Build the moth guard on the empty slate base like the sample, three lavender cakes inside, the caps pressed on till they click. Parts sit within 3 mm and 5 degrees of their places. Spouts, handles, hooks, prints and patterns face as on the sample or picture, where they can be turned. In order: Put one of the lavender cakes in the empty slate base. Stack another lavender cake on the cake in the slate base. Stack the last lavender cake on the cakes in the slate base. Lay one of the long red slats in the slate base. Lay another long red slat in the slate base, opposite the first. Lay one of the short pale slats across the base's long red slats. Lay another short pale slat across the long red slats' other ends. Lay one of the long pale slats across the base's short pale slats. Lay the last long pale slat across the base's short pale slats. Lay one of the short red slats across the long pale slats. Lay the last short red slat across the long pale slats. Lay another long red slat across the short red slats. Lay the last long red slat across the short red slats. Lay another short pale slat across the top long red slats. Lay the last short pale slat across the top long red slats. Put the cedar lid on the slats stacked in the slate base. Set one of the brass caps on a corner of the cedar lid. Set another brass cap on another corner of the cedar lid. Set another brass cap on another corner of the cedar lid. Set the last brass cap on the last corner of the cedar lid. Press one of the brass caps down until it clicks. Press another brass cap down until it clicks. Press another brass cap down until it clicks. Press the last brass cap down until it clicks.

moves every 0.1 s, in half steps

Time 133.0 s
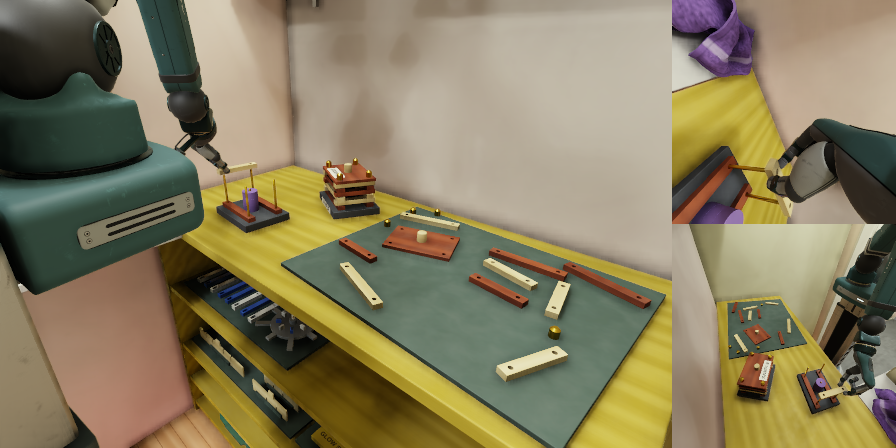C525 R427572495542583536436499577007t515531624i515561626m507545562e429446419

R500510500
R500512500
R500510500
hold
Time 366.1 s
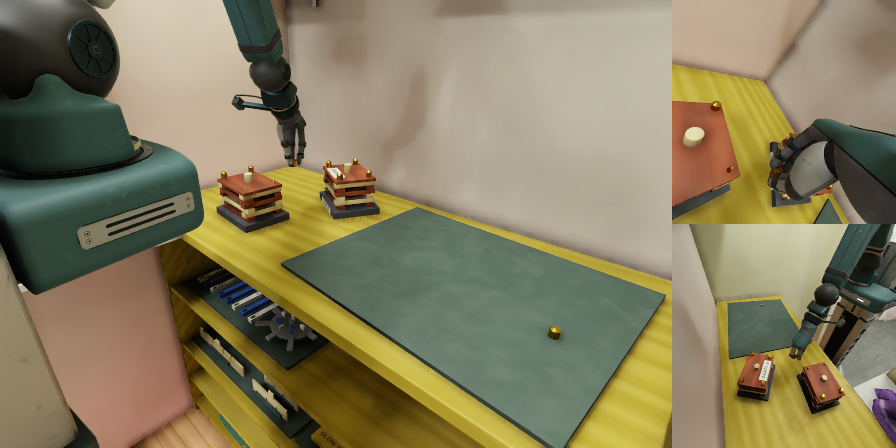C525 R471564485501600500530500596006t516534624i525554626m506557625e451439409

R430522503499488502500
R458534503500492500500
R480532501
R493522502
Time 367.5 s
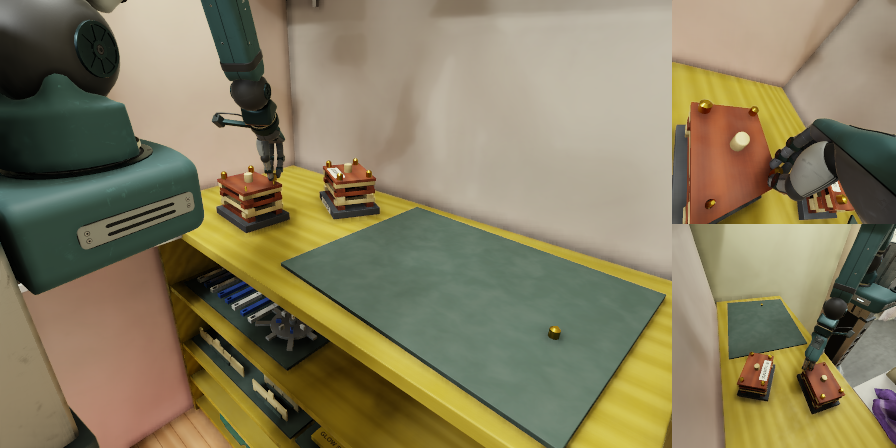C525 R460573486500600500523500597006t516534624i525554626m506556625e448444415

R500506500
R500504500
hold
hold
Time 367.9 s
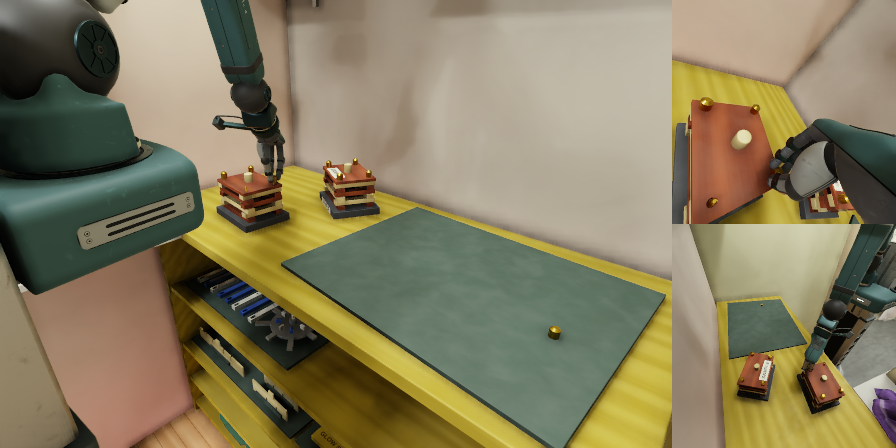C525 R460575486500600500523500597006t515534624i525553626m506556625e448445415

hold
R500502500t500507498i499496499m500497499
R500504500t501500500i500499500m500499500
Rt500498500i500502500m500502500
R500498500t500496500i501506501m500504500
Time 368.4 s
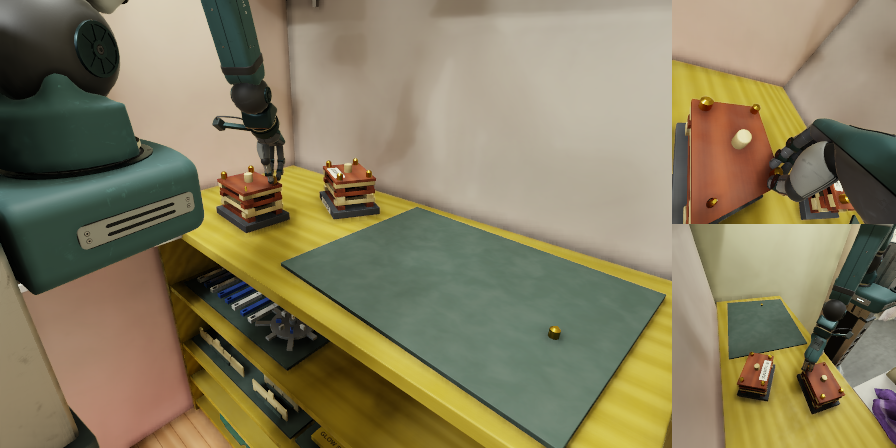C525 R461575486500600500523500597009t515532625i525554626m506557625e448445416

R500482500t500491500i501514499m500511500
R501462498t500489500i499515500m500513500
R512446485500504500500t500495500i499511499m500508500
R529444470500508500500i498505500
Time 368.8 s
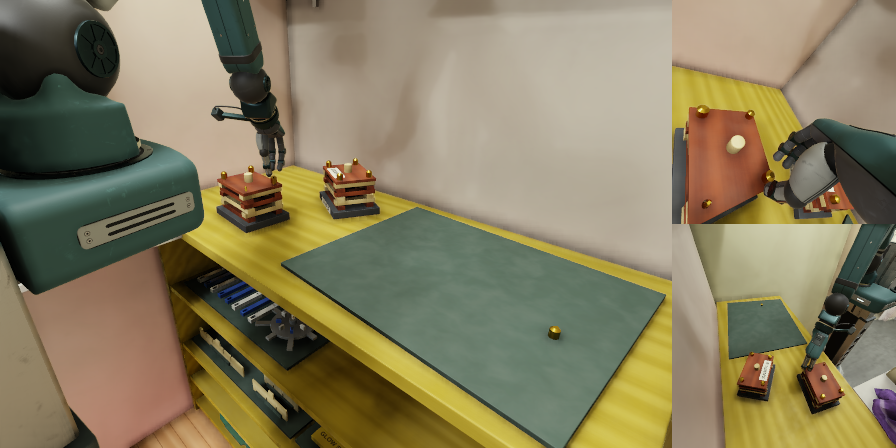C525 R461570485500600500523500597030t515523625i525567626m506568625e448440411

R552470449500514500500t500500499i499502499m501502500
R570498431500518500500t500499500i499501500
R580514422500522500500i500501500
R583518421500524500500
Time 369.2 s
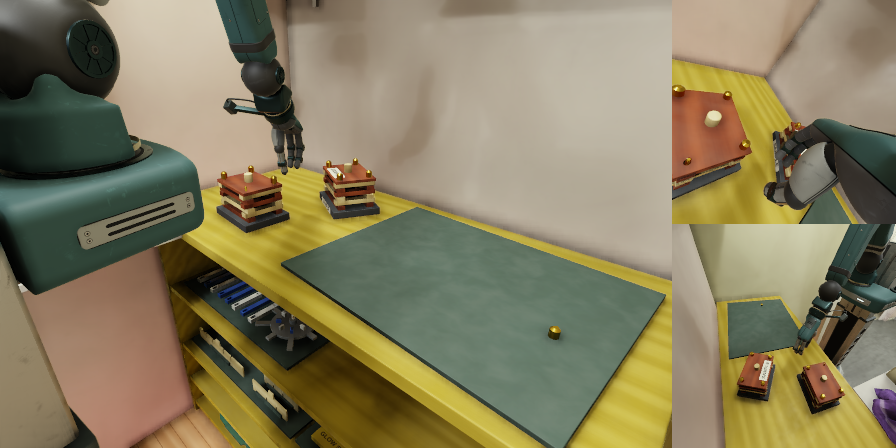C525 R472565474500600500534500594033t515523624i524571625m507571625e453435404

R583518419498524499500
R581518420498524499500
R583518421500526500500
R583520419500526500500
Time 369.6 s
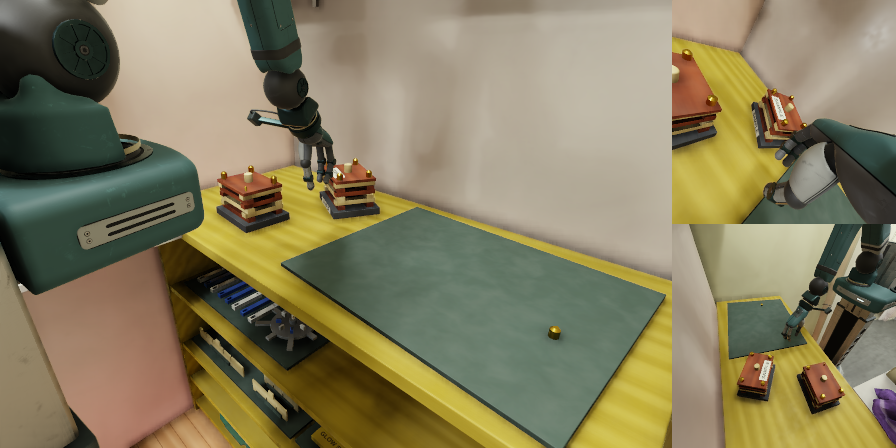C525 R491569456500600501553500585034t515522624i524571626m507571625e462435400

R584520417498526499500
R583518419498526499500
R583518419500528500500
R583518419501528498500
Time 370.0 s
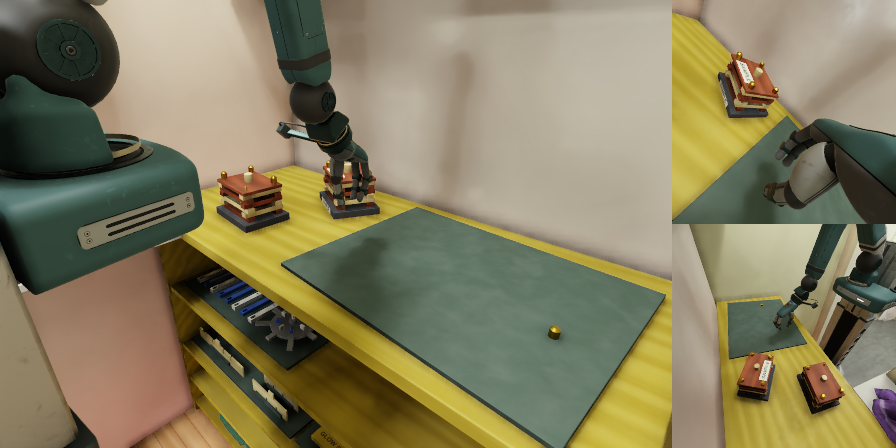C525 R509573440499600500568500573034t515522624i524571626m507571625e472437395

R584520417498526499500
R582520416498526499500
R581518418500528500500
R581518418501526498500
